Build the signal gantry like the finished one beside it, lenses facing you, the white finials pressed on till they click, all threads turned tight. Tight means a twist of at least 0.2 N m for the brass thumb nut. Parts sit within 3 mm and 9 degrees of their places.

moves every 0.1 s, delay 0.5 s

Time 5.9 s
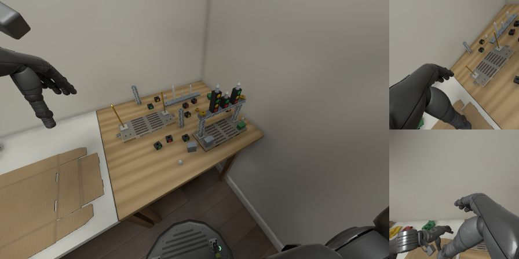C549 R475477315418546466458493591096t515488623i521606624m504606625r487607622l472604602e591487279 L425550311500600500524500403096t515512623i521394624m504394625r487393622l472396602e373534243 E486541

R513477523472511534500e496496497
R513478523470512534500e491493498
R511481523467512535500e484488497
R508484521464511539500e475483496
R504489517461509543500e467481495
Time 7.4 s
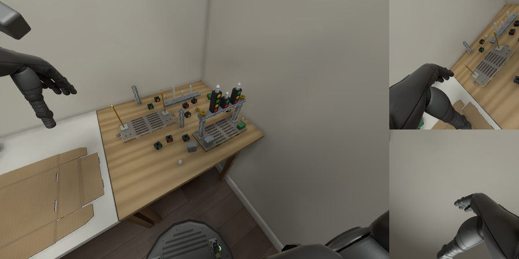C549 R483456341502434575437557552096t515488623i521606624m504606625r487607622l472604602e570477273 L425550311500600500524500403096t515512623i521394624m504394625r487393622l472396602e373534244 E486541

R522517492476518540500e505503505
R524513493477520538500e508504506
R523509493478520536500e510504506
R523506493480519534500e512505506
R522504494481519531500e514505506
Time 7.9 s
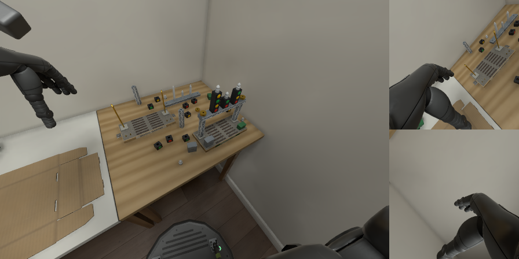C549 R490473338549505587415524547096t515488623i521606624m504606625r487607622l472604602e562475273 L425550311500600500524500403096t515512623i521394624m504394625r487393622l472396602e373534244 E486541

R521502495483518528500e514505506
R520500495484517526500e513505505
R518500495485516523500
R516499495486515520500
R515498496488513517500
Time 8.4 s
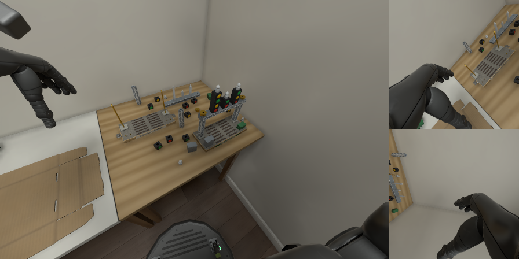C549 R501482333548569554430494571096t515488623i521606624m504606625r487607622l472604602e567477276 L425550311500600500524500403096t515512623i521394624m504394625r487393622l472396602e373534244 E486541

R514497496489511515500
R512497496491509512500
R509497497493508510500
R507498498494506507500
R505499498496504505500
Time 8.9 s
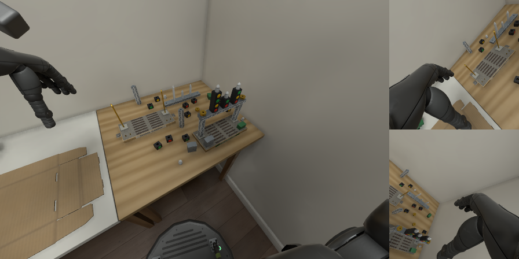C549 R509484329522596519458492590096t515488623i521606624m504606625r487607622l472604602e573480278 L425550311500600500524500403096t515512623i521394624m504394625r487393622l472396602e373534243 E486541

R504499498498502503500
R502499498499501501500
hold
hold
hold
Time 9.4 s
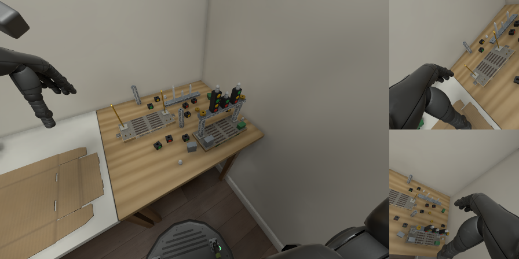C549 R513484328503600502474499596096t515488623i521606624m504606625r487607622l472604602e577482279 L425550311500600500524500403096t515512623i521394624m504394625r487393622l472396602e373534243 E486541

hold
Lr500502500
Li501500500m501500500r500520501l501508504
Li502500500r501551487l503537506
Li502500500m502500500r502562458l507561486
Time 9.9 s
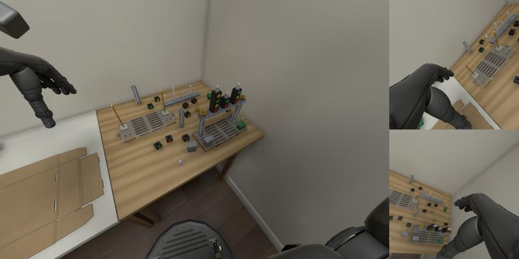C549 R514484327500600499476501597096t515488623i521606624m504606625r487607622l472604602e578482280 L425550311500600500524500403096t515512623i521394624m504394625r487393622l472396602e373534243 E486541

Lr502542447l506553460
Lr502515462l505526456
Lr501501486l501504474
Ll500500492
L503500499t500498501i501506501m500503500r500499497l500500495
L509506501500500499500t500492501i501511501m500508500
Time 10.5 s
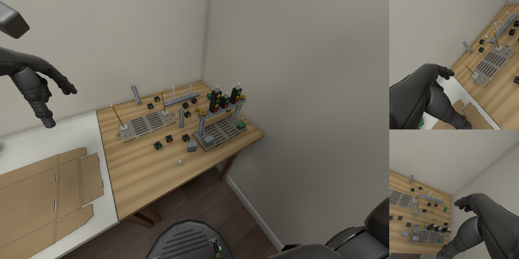C549 R514484327501600499476501597096t515488623i521606624m504606625r487607622l472604602e578482280 L425550311500600500524500403096t515512623i523395624m506394625r489455594l476449600e373534243 E486541

L518514503501500498500t500489501i500514501m500512500r500500497
L527523505501500496500t500488501i500512500m500512500
L534528507501500495500t500488500i500511500m500512500
L539533509501500495500t500488500i500511500m500512500e510510523
L542535509502500495500t500488500i500510500m500512500e512511525
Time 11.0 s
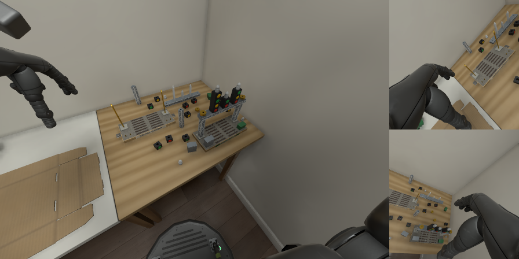C549 R514484327501600499476501597096t515488623i521606624m504606625r487607622l472604602e578482280 L425550311500600500524500403096t515511623i524398625m506396625r490460568l479461562e373534244 E486541

L542536509502500494500t500490500i500505500m500506500e514514526
L542536509502500494500t500496500i500503500m500505500e516516527
L543536510502500494500t500497500m500503500e519519529
L543535509502501494500t500497500i500503500e521520528
R501499499 L544535509502501494500t501484497i499509498m500508498r500499498l500499498e524521528
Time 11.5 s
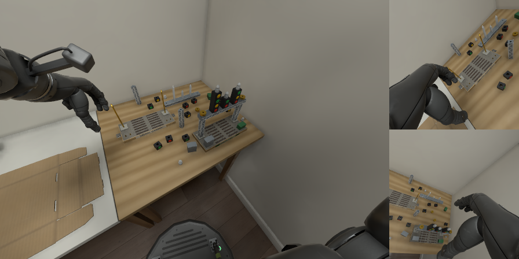C549 R514484327501600499476501597096t515488623i521606624m504606625r487607622l472604602e578482280 L441564315508600501524500403060t515492624i524418626m506415625r490460566l479461560e376538252 E486541

L545532510502500494500t500497500i500502500m500502500r499500500l500500499e527521528
L547529511502500494500t499503500i500497500m500499500r500500501e531521528
L549526511502500494500t499508501l500500501e534521527
L549521511502500494500e536519525
L549519511501500494500e537518523
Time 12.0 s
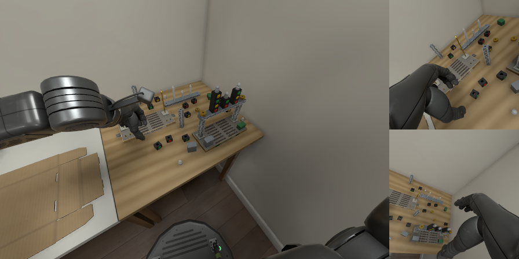C549 R514484327501600499476501597096t515488623i521606624m504606625r487607622l472604602e578482280 L463583320518598504523500403045t515483624i524424626m506422625r490460566l479461560e385546266 E486541

L544519510501500495500e534516519
L534519507501500496500
L520518504502500497500
L510518501
L502511500
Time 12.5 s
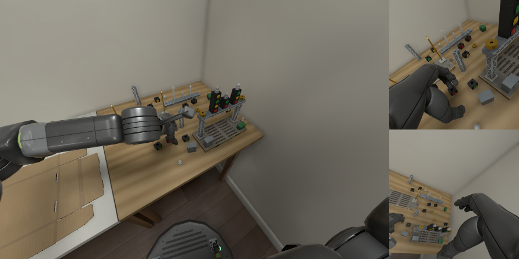C549 R514484327501600499476501597096t515488623i521606624m504606625r487607622l472604602e578482280 L487597326528596507523500403045t515483624i523423625m506423625r490460566l478461560e401557280 E486541

L500504499500500499500
hold
hold
hold
hold
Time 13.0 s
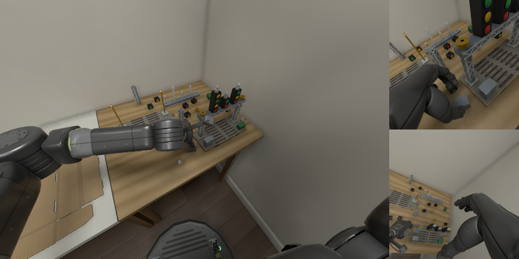C549 R514484327500600499476501597096t515488623i521606624m504606625r487607622l472604602e578482279 L500607329532594508523500403046t515483624i523423625m506423625r490460566l478461560e412564285 E486541

hold
L499498498
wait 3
L500508499t500494500i500505500m500504500
L500518499
L500524499500501500500m500504500
L500523499t500496500i500504500m500504500e500511497
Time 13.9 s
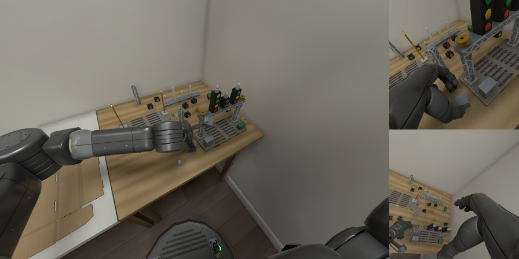C549 R514484327500600499476501597096t515488623i521606624m504606625r487607622l472604602e578482279 L500607329533594508523500403046t515483624i523423625m506423625r490460566l478461560e412565285 E486541

L500518499t500496500i500504500m500504500
L500511499i500504500m500504500
L500505499t500496500i500504500m500504500
Lt500496500i500504500m500504500
Lt500496500i500504500m500504500
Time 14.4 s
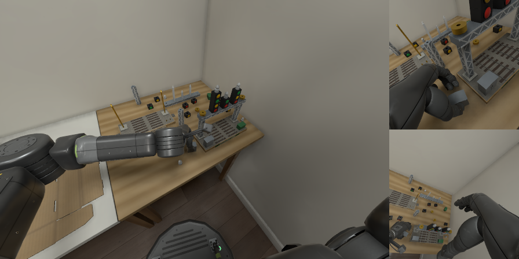C549 R514484327500600499476501597096t515488623i521606624m504606625r487607622l472604602e578482279 L500614329533594508522500403035t515478624i523428625m506427625r490460566l478461560e412569284 E486541

Lt500496500i500504500m500504500
Lt500496500i500504500m500504500
Lt500501500i501500500m500504500
L499499499t500496499i500502500m500501500r500500499
Lt501488496i499505498m500504498r500500497l501500498
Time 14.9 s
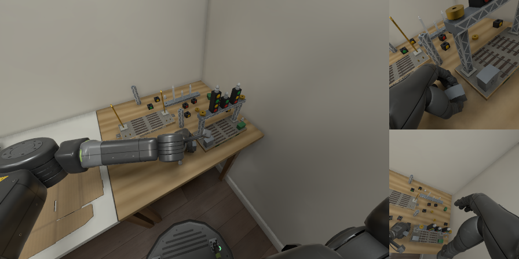C549 R514484327500600499476501597096t515488623i521606624m504606625r487607622l472604602e578482279 L501619329533594508522500403023t515472624i523434625m506434625r490460566l478461560e413572284 E486541

Lt502480493i498509497m500506496
L500493499t502480493i498509497m500508496r500500497l501500497
L500483499t502481494i499510497m500509496r500500497
L497470500500499500500r500500497l501500497
L493462500500497500500t501482494r500500497e496478504
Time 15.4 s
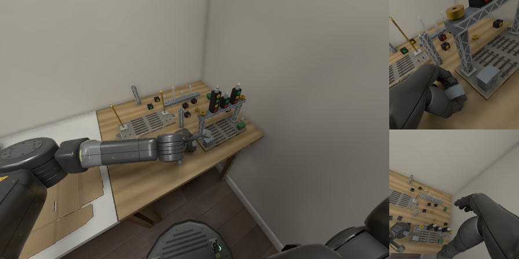C549 R514484327500600499476501597096t515488623i521606624m504606625r487607622l472604602e578482279 L500619329533594508522500403019t515471625i524437626m506437625r490460566l478461560e412572284 E486541

L480464503500495500500m499509497r500500497l500500498e487477499
L463476506500494500500l500500498e473484489
L450489508500494500500t502482494r500499497l500500498e464492480
L446495509500494500500e463496476
L446498509500495500500e464497474
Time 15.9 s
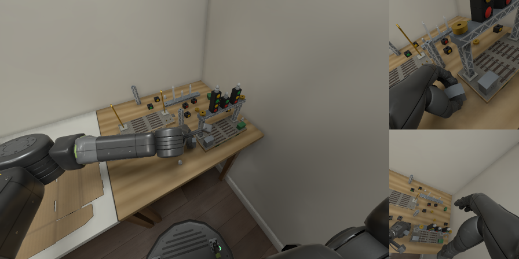C549 R514484327500600499476501597096t515488623i521606624m504606625r487607622l472604602e578482279 L500611329533594508523500403017t515469624i524437625m507437625r490460561l479461555e412569284 E486541

L446499509500495500500r499499499l500499499e466497472
L446499509500494500500e469497472
L447498510500494500500e473496472
L447499509500494500500r500499499l500499499e476497473
L446498509500494501500e477496473
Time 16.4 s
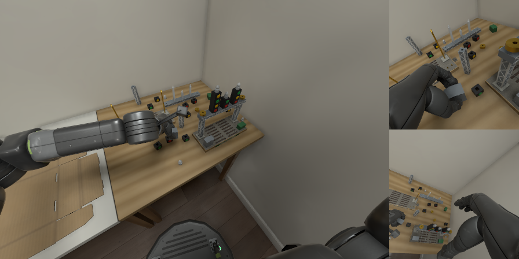C549 R514484327500600499476501597096t515488623i521606624m504606625r487607622l472604602e578482279 L479603333532594511533500406017t515469624i524437625m506437625r491459557l479461553e399562278 E486541

L446501509500494501500e480498474
L450503509500494500500e484498477
L457508508501494500500e488501480
L469512505500496500500
L481515503500498500500
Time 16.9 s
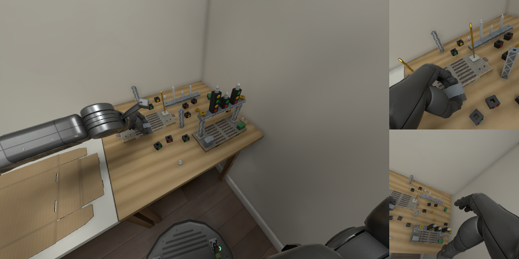C549 R514484327500600499476501597096t515488623i521606624m504606625r487607622l472604602e578482279 L451603338531594514543500410017t515469624i524437625m506437625r490458556l478459551e384560264 E486541

L491516501
L499513500
L501506499
hold
hold
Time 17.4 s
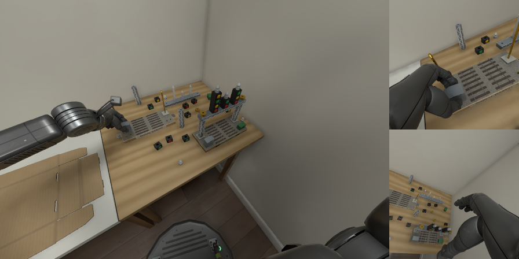C549 R514484327501600499476501597096t515488623i521606624m504606625r487607622l472604602e578482280 L430607343530594517550499414017t515469624i524437625m506437625r490458556l478459551e376560253 E486541

hold
hold
hold
hold
L502498500
hold
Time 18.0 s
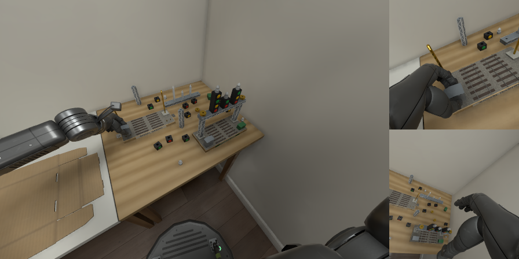C549 R514484327501600499476501597096t515488623i521606624m504606625r487607622l472604602e578482280 L428612343530594517551500414017t515469624i524437625m506437625r490458556l478459551e376563252 E486541

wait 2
L500500499501499501500
L500502498501497501500
L501504497501497501500
L501504498
L501505499500499500500
L500505500
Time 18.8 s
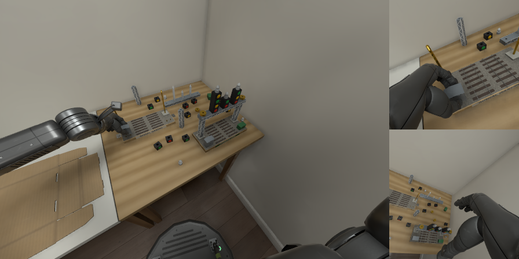C549 R514484327501600499476501597096t515488623i521606624m504606625r487607622l472604602e578482280 L429611343529594517551500414017t515469624i524437625m506437625r490458556l478459551e376563252 E486541

L501505499
L501503499
L501501499
hold
Lt503483495m500510496r500499500l500499500
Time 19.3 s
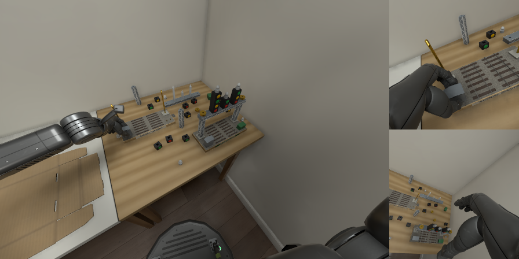C549 R514484327501600499476501597096t515488623i521606624m504606625r487607622l472604602e578482280 L429614343528594519554501416017t515469624i524437625m506437625r490458556l478459551e377564252 E486541

hold
Lt502487496i499508498m500507497
L500499500t500495499i499502499m499502499l500501500
L500499501t499500500i500499500m499499500r500501500
L499499501t500501500i500498500m500498500
L499499501t500501500i500498500m500498500
Lt500502499i500497500m500497500
L500496500t500505499i500495500m500495500r500500501l501500501
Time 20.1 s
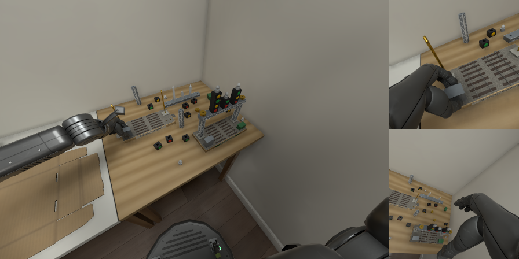C549 R514484327501600499476501597096t515488623i521606624m504606625r487607622l472604602e578482280 L428615343528594519554501416017t515469624i524437625m507437625r490457556l478458551e377565252 E486541

L501487500t500505500i500495500r500501502l501502503
L501475499m500497500r500501506l501501505e498487501
L501461499502496499500r500501504e497483501
L501450498504492498500r500501503l500500502e498482501
L501445498505489496500r500500502l500500502e499482502
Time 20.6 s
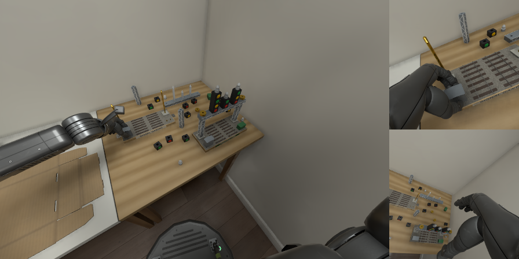C549 R514484327501600499476501597096t515488623i521606624m504606625r487607622l472604602e578482280 L428615343528594519554501416023t515473624i524434625m506434625r490458556l478459551e377565252 E486541

L500441500506487495500e501481504
L500441504507486495500r500500502e504481509
L500443511507485495500r500500502l500500502e508482515
L497461526507485495500e513489521
L494482542507485495500r500500502e519497527
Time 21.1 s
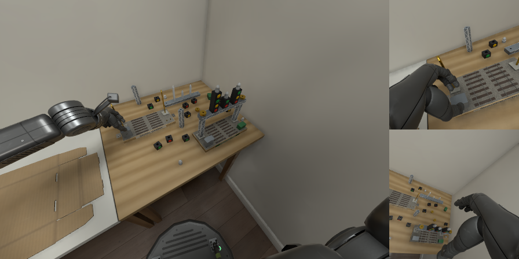C549 R514484327501600499476501597096t515488623i521606624m504606625r487607622l472604602e578482279 L428601343528593523558502419033t515478624i524429625m506430625r490459561l478460556e376559252 E486541

L492504550507485496500l501500501e522506529
L492520551507485496500e524514529
L492530548507486495500e525519527
L492533546507485495500e527520525
L493535545508485496500e531521525
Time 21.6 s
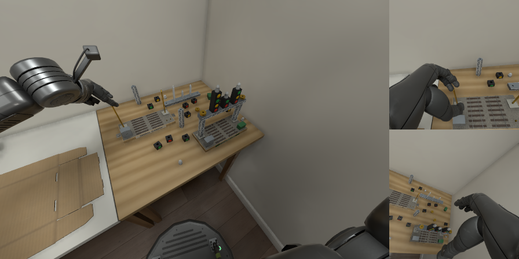C549 R514484327501600499476501597096t515488623i521606624m504606625r487607622l472604602e578482280 L427574349528587541577505436033t515478624i524429625m506430625r490460564l478461559e379550258 E486541

L494537544508485496500e535522526
L496535539507487496500e536520524
L497530532506489497500e535516520
L499523525504492498500
L501519518
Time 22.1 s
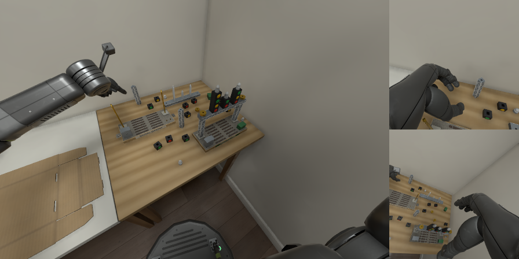C549 R514484327501600499476501597096t515488623i521606624m504606625r487607622l472604602e578482279 L423583375523579557591503459033t515478624i524429625m506430625r490460566l479461559e391556272 E486541

L502510509501498500500
L501504503
L500500499501500500500
hold
hold
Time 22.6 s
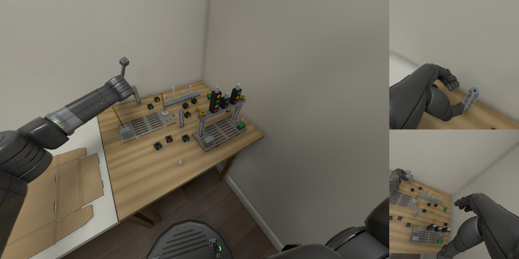C549 R514484327501600499476501597096t515488623i521606624m504606625r487607622l472604602e578482279 L420599394514571569598500479033t515478624i524429625m506430625r490460566l479461560e408565283 E486541

L500505505500503500500t500498500i499501500
L501512511500506500500t501492498i499504499m500503499r500500499l500500499
L503516514500506500500t500497500i500501500m500501500r499500500l500501500
L504514513500504500500t500491498i500504499m500504499r500500499l500500499
L503510510t500500501i500499500m500500501r500500501l500500501
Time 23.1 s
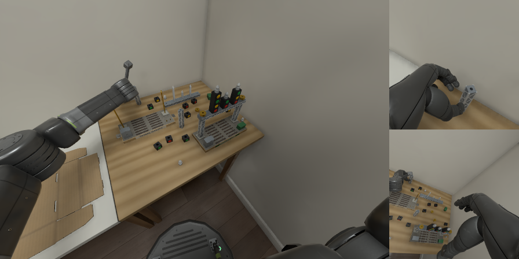C549 R514484327500600499476501597096t515488623i521606624m504606625r487607622l472604602e578482279 L420602397514571570598500480033t515478624i524429625m506430625r490460566l479461560e411566284 E486541

L501506506t500504501i500499501m500499501
L501502502
hold
hold
hold
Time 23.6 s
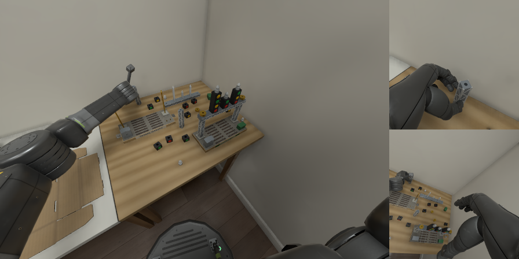C549 R514484327501600499476501597096t515488623i521606624m504606625r487607622l472604602e578482279 L421608402519571568596500473025t515472623i524432625m506432625r490460565l479461559e417568286 E486541

Lt500495500i500506500m500505500
hold
Lt500495500i500507500m500506500
Lt500495500i500507500m500505500
Li500507500m500505500
Lt500501500m500506500
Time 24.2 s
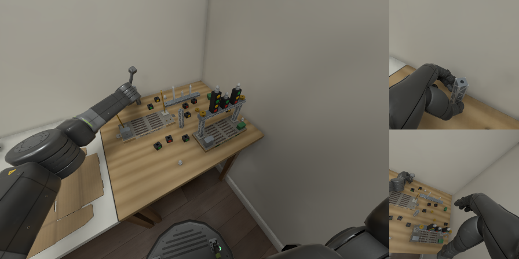C549 R514484327500600499476501597096t515488623i521606624m504606625r487607622l472604602e578482279 L422610404519571568596500473030t515476624i524431626m506431625r490460566l479461560e420569287 E486541

Lt500499500i500503499m500501500
Lt501489497i499506498m500503498r500500499l500500499
Lt502480494i498508497m500505497r500500497l500500497
Lt502475491i498511495m499509495l501500497
Lt502477492r500500497
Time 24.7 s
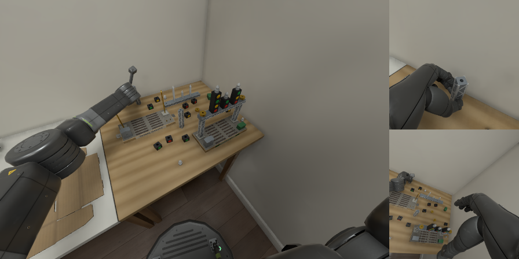C549 R514484327500600499476501597096t515488623i521606624m504606625r487607622l472604602e578482279 L422610404519571568596500473016t515470625i524440626m506439626r490460566l479461560e420569287 E486541

Lt503478492i498513495m499510495r500500497l501499497
Li497512496m500510496
Lr500500497l500500498
Lr500500497l500500498
hold
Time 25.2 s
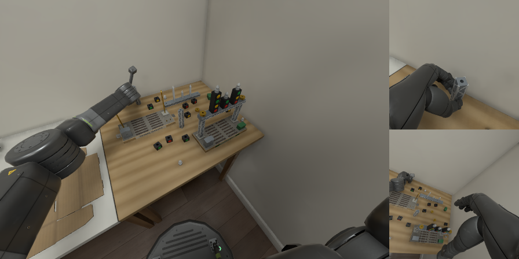C549 R514484327500600499476501597096t515488623i521606624m504606625r487607622l472604602e578482279 L422610404519571568596500473013t515469624i524441626m506440625r490460564l479461558e420569287 E486541

Li498513495r500499497l500499498
hold
L499498499
Lr499499499l500499499
hold
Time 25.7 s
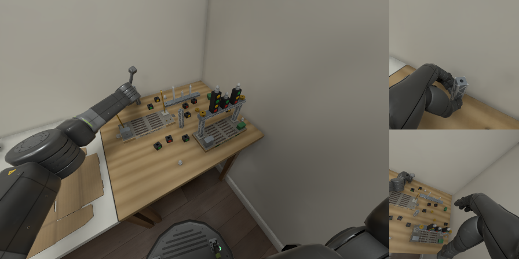C549 R514484327500600499476501597096t515488623i521606624m504606625r487607622l472604602e578482279 L422610404519571568596500473012t515468624i523441626m506440625r491460560l479460554e420569287 E486541

hold
L500488498r500498499
L500477497500501500500
L499467489500505500500
L497464478500510500500e456487483
L495461468500514500500e447485475
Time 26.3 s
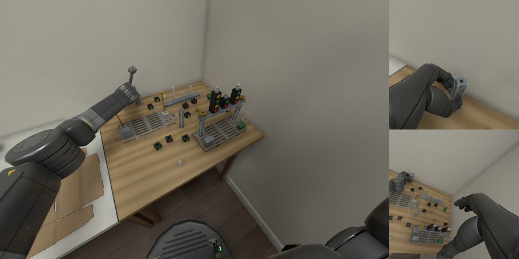C549 R514484327500600499476501597096t515488623i521606624m504606625r487607622l472604602e578482279 L422610404519571568596500473012t515468624i524441626m506440625r490458556l478458551e420569287 E486541

L495460463500515500500e448485470
L496460460500516500500e453486468
L497463458500516500500e458487467
L497463457500516499500e462486465
L497466457500516499500e466486464
